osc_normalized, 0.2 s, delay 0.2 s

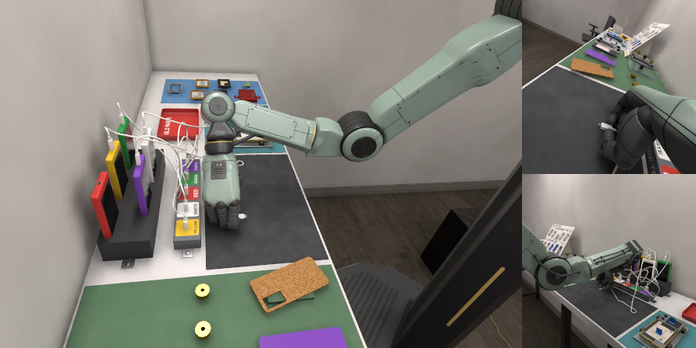R 427 442 -3, -14 -13 -98, -59 81 -2, 1, tips 22 41 129, 25 69 131, 8 52 89, -14 49 79. Base. Camera 107 832 532, 44 -66 -61, -79 -61 9

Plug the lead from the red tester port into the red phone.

[-0.001, 0.004, 0.037, 0.000, 0.000, 0.000, 1.00, 0.006, 0.010, -0.005, 0.005, -0.015, -0.004, 0.000, 0.000, -0.006, 0.000, 0.000, -0.013, 0.000, 0.000, 0.000]
